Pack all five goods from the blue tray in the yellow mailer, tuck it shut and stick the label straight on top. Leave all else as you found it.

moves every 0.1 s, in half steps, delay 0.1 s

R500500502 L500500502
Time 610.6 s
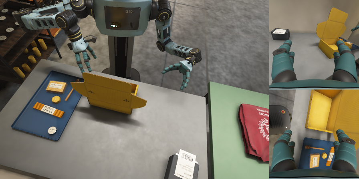C557 R452655384532590470496469405112t519434631i519566631m481566631r481434631e371633434 L565662370432507427427482566112t519566631i519434631m481434631r481566631e572691472

B498496501
B493485504
B486470507
B480457510
B476450511
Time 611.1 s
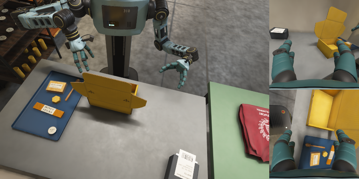C557 R449655386531590471497470405112t519434631i519566631m481566631r481434631e366633435 L562663372433507426426482565112t519566631i519434631m481434631r481566631e566691475

B475447512
B476451512
B481459510
B487472507
B494487503
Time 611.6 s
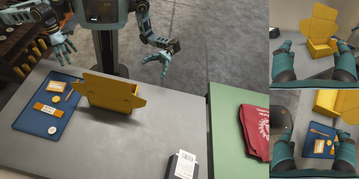C557 R423655396533590472501469405112t519434631i519566631m481566631r481434631e343633440 L537662387436507423423483562112t519566631i519434631m481434631r481566631e541691488

R508498499 L508502499
hold
hold
hold
hold
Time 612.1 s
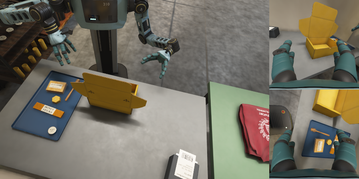C557 R424655396533590472502470405112t519434631i519566631m481566631r481434631e340633440 L538662387437507423423482562112t519566631i519434631m481434631r481566631e538691490

hold
hold
hold
hold
hold
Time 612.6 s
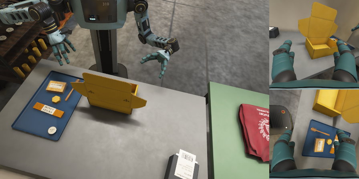C557 R423655396533590472502470405112t519434631i519566631m481566631r481434631e340633441 L537662387437507423423482562112t519566631i519434631m481434631r481566631e538691490

R492510463501514492500t500504500i500496500m500496500r500504500
R487520422502528486500t500512500i500488500m500488500r500512500
R481530387504538480500t500512500
R478534377502542478500t500511500i500489500m500489500r500511500
R478534375502542478500t500511500i500490500m500490500r500510500
R478534375502544478500t500511500i500489500m500489500r500511500
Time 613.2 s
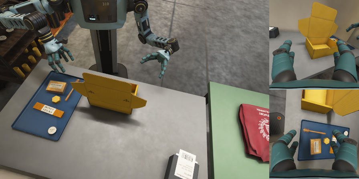C557 R420659381536588468483473405090t519447631i519554632m481554632r481446632e341636439 L537662387437507423423482561112t519566631i519434631m481434631r481566631e538691490

R478534375502544478500t500511500i500489500m500489500r500511500
R480534375500544478500t500504500i500490500m500490500r500510500
R480534375500544480500t500504500i500496500m500496500r500504500
R480534375500544480500t500503500i500496500m500496500r500504500
R478532375502544480500i500496499m500496499r500504499
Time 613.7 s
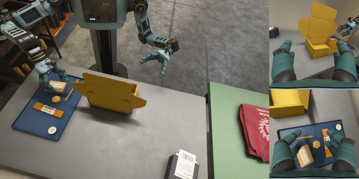C557 R416666355538583459451480415064t519460631i519540632m481540632r481460632e347642432 L537662387437507423423482561112t519566631i519434631m481434631r481566631e538691490

R478532375500544478500t500511499i500483498m500483498r500517498
R478532375500544478500t500504499i500494499m500494499r500506499
R480534375500544478500t500498500i500502500m500502500r500498500
R480534375502544478500t500495500
R481530381502542480500
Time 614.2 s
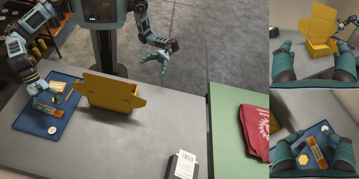C557 R411673328537578450426492433049t519466631i519532631m481532631r481468631e357647423 L537662387437507423423482561112t519566631i519434631m481434631r481566631e538691490

R487522416500532486500
R493510455
Ri500501500m500501500r500499500
hold
hold
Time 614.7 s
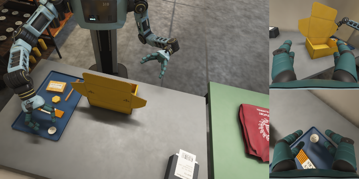C557 R409678312534576444414500448057t519463631i519536631m481536631r481464631e367647416 L537662387437507423423482561112t519566631i519434631m481434631r481566631e538691490

hold
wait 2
R500496502
hold
hold
R509524491
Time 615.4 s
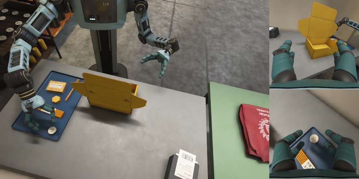C557 R409677312533575443414500449057t519463631i519537631m481537631r481463631e367647416 L537662388437507423423482562112t519566631i519434631m481434631r481566631e538691490

R516552482i500499500m500499500r500501500
R521570476t500504500i500494500m500494500r500506500
R519570478t500503500i500497500m500497500r500503500
R514560483t500504500i500495500m500495500r500505500
R507550489t500501500i500501500m500501500r500499500
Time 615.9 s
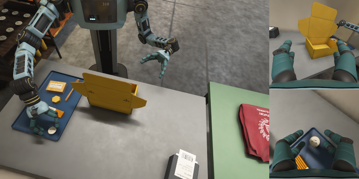C557 R411687308534576444414500449052t519466631i519534631m481534631r481467631e373649413 L537662387437507423423482561112t519566631i519434631m481434631r481566631e538691490

R503532494i500501500m500501500r500499500
Rt500499500
hold
Rt500506500i500494500m500494500r500506500
Rt500501500i500498500m500498500r500502500
